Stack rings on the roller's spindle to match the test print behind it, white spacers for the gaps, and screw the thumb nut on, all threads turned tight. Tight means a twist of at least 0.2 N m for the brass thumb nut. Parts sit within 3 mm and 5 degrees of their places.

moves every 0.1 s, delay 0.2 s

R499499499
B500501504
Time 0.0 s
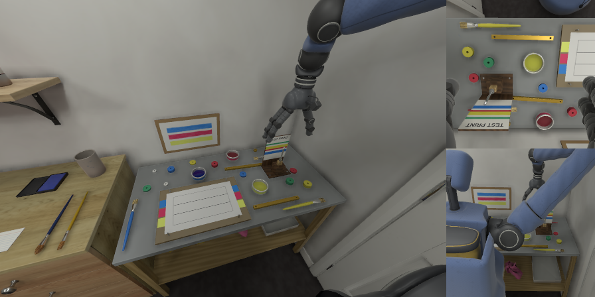C537 R565577378500600500402500481152t500408677i515590678m485590678e636455300 E489537

R499498498 B500505513
B500510526
B500515539
B499519551
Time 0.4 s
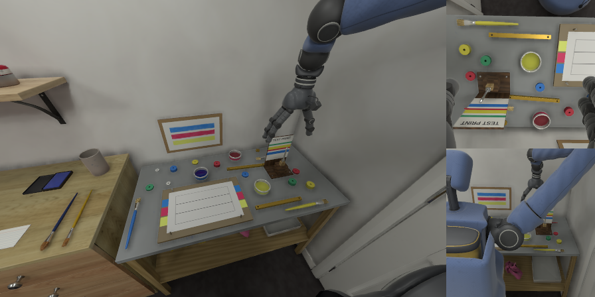C537 R564577378500600500402500481152t500408677i515590678m485590678e637456299 E489537

B499523561
B499526569
B499528574
B498529578
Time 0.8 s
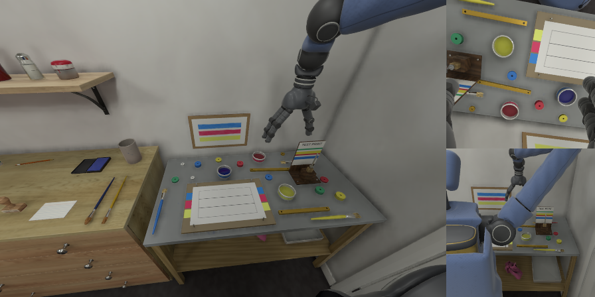C537 R564577378500600500402500481152t500408677i515590678m485590678e639455296 E489537

B498529579
B499528577
B499527572
R500499499 B499525565
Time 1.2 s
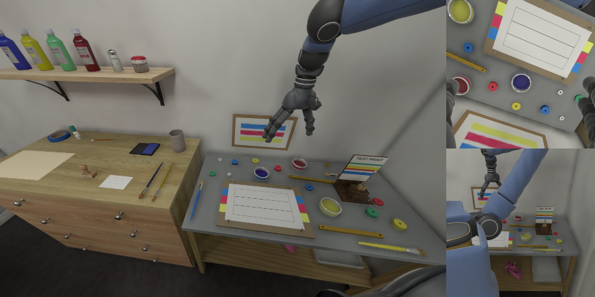C537 R564577378500600500402500481152t500408677i515590678m485590678e640455295 E489537

B499521557
B500517546
B500513534
B500508521
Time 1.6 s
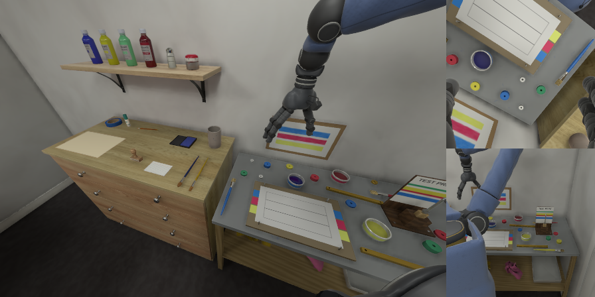C537 R565577378500600500402500481152t500408677i515590678m485590678e639455297 E489537

hold
hold
hold
hold
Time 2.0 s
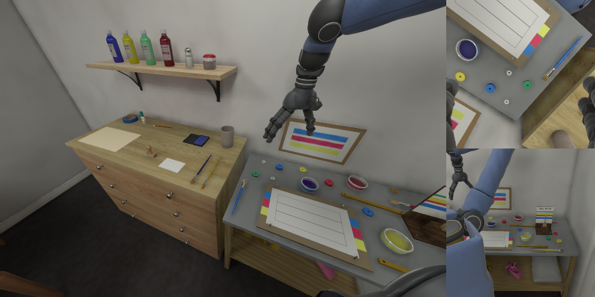C537 R565577378500600500402500481152t500408677i515590678m485590678e637455299 E489537

hold
E496500
E478500
E448500
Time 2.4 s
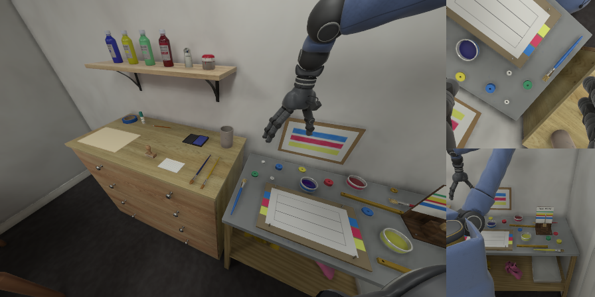C537 R564577378500600500402500481152t500408677i515590678m485590678e636455300 E489537

E414500
E385500
E368500
E366500
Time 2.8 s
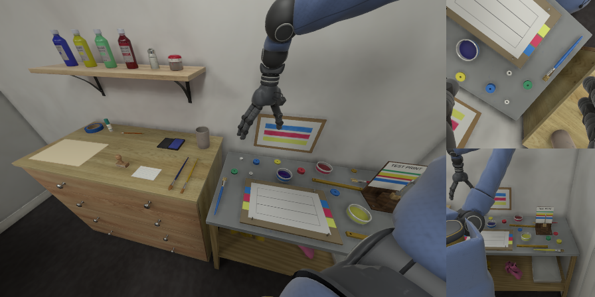C538 R519577391500600500412500453152t500408677i515590678m485590678e610455336 E472537

E380500
E409500
E445500
hold
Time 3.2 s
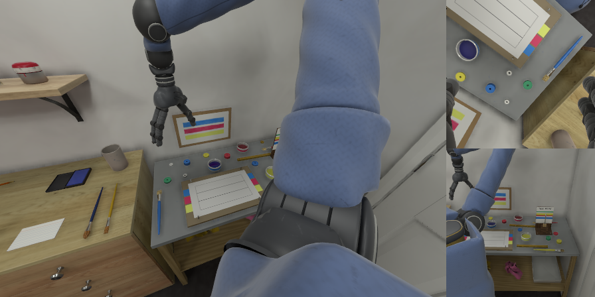C538 R443577382500600500443500418152t500408677i515590678m485590678e549455376 E445537

hold
hold
hold
hold
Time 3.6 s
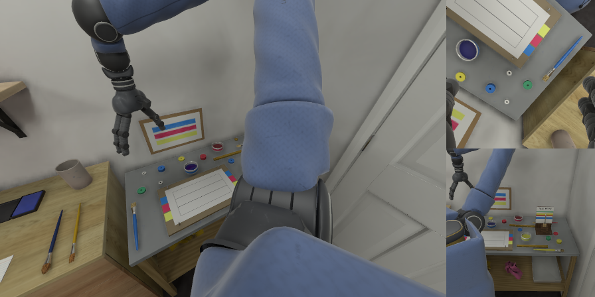C538 R423577373500600500455500411152t500408677i515590678m485590678e529455381 E437537

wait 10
R498504505500501500500t500505500i500495500m500495500e497513513
R494511512500503500500t500512500i500488500m500488500e494523522
R490520522500506500500e489525523
R487525529500510500500t500510499i500490499m500490499
R485528532500513500500t500508499i500489499m500489499
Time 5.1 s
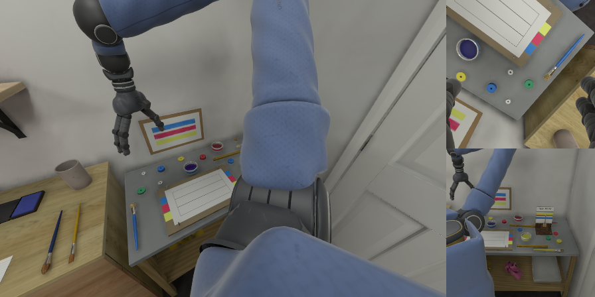C537 R421579376500600500453500412148t500414677i515585679m485585679e527460386 E437537

R484529533501515500500t500507500i500489500m500489500
R484530534501516501500t500506500i500488500m500488500
R483530535501517501500t500506500i500487500m500487500
R483530536501517501500t500507500i500488500m500488500
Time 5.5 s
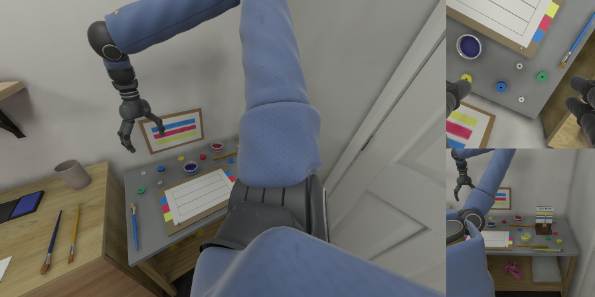C538 R415591389501600499438500421122t500426676i515570678m485570678e519467391 E437537

R483529536501516501500t500508500i500488500m500488500
R484529535501515501500t500509500i500488500m500488500
R485528533501513501500t500509500i500488496m500488496
R487524529501510501500t500509500i500488491m500488491
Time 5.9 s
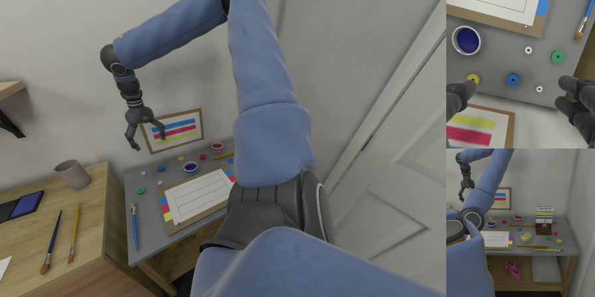C538 R408605404501600499421500438100t500434677i515556678m485556678e510475397 E437537

R489519524501506501500t500509500i500487484m500487484
R492513517t500509500i500495493m500495493
R495508511t500511495i500496493m500496493
R498502505t500512490i500498496m500498496
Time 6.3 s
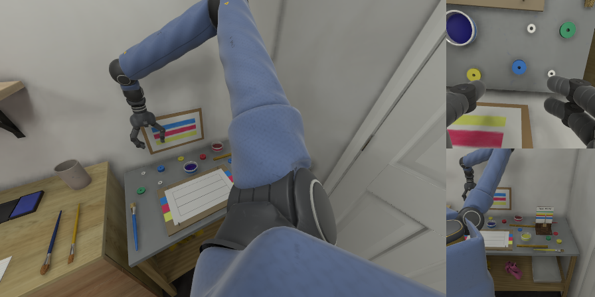C538 R402617418500600499413500451069t500446677i515537666m485537666e501483401 E437537

Rt500512485
R500498498t500511491i500499499m500499499
Rt500511499i500493497m500493497
Rt500499500i500500499m500500499
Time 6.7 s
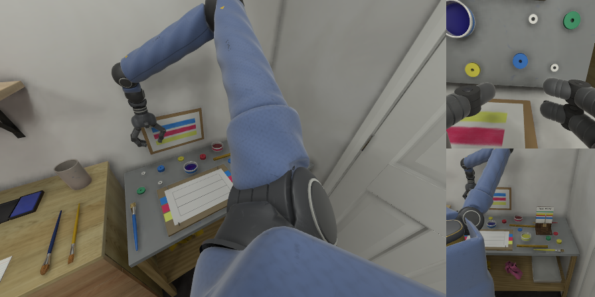C538 R401618421500600500413500451053t500459667i515535662m485535662e501483401 E437537

Rt500500496i500501500m500501500
R500498498t500497494i500504500m500504500
R500497497i500502500m500502500
hold
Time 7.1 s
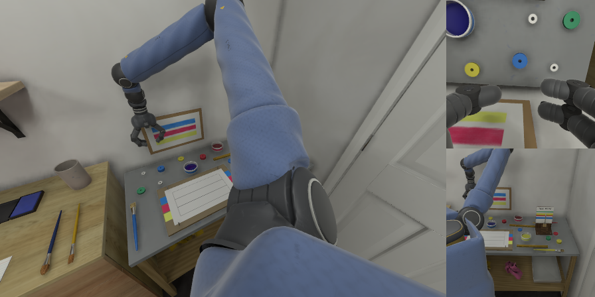C538 R401618420500600500413500451045t500465663i515533660m485533660e500483401 E437537

hold
hold
hold
R501501498e498508503
R501507498e498514503
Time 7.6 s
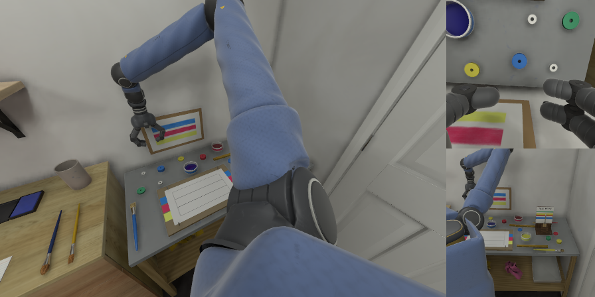C538 R401618420500600500413500451048t500464659i515535660m485535660e500483401 E437537

R501514498e497520502
R500519499e496523501
R500523499e496526502
R501524499e496526502
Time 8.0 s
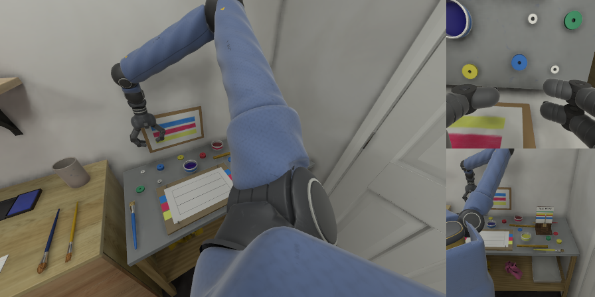C538 R401619420500600500413500451048t500464659i515535660m485535660e500483401 E437537

R501522498e497526502
R500519498e498524501
R500519499e498524501
R501520499e497525501
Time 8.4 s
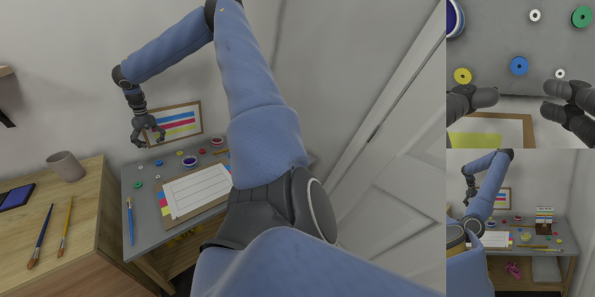C538 R401620420500600500413500451048t500464659i515535660m485535660e500483402 E437537

R501520499e498526502
R500520499e498525502
R500518499e497523501
R501518498e497523501
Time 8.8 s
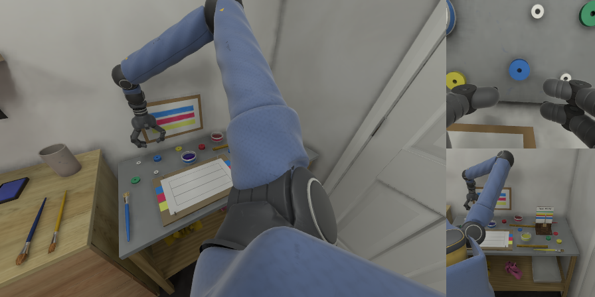C538 R401620420500600500413500451048t500464659i515535660m485535660e500484402 E437537

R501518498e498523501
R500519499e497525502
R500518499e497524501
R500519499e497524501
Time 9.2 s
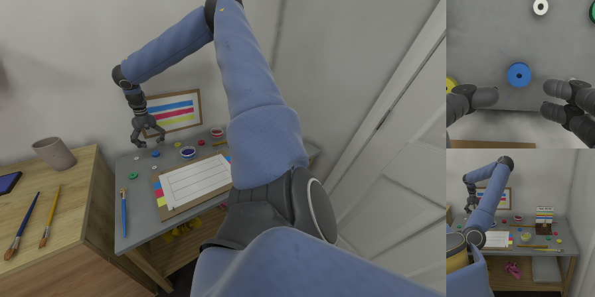C538 R401620420500600500413500451048t500464659i515535660m485535660e500483402 E437537

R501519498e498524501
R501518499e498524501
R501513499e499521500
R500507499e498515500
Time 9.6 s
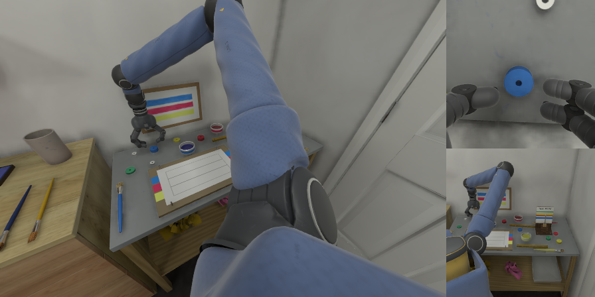C538 R401620420500600500413500451048t500464659i515535660m485535660e500483402 E437537

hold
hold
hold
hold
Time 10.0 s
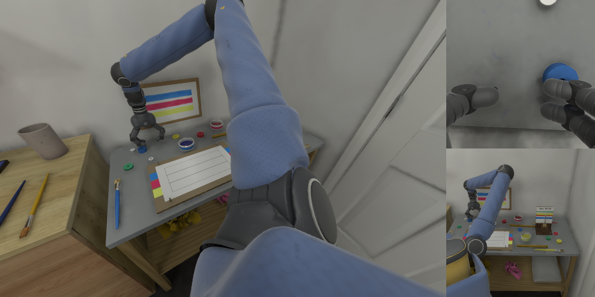C538 R401618420500600500413500451048t500464659i515535660m485535660e500484401 E437537

R501499499
R500496498
R498489496500499500500
R496484493500497500500
R493481489500494500500
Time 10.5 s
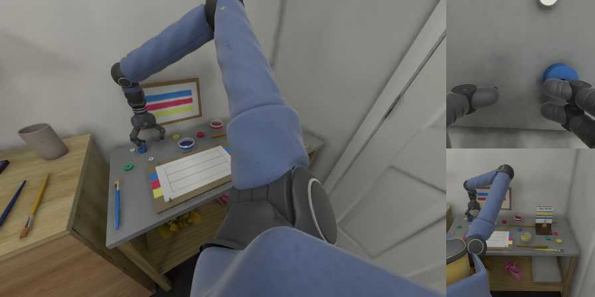C538 R401618420500600500413500451048t500464659i515535660m485535660e501484401 E437537

R491485486500491500500
R489493484500489500500
R490504484500488500500e485503499
R490512486500489500500e487514506
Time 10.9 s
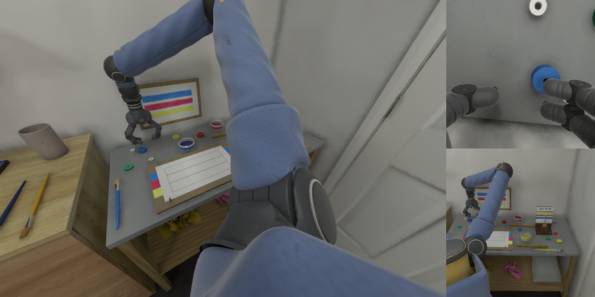C538 R398611417500600500417500444048t500464659i515535660m485535660e499480399 E437537

R492514489500491500500e490520510
R496513494500495500500e493517509
R498509498
hold
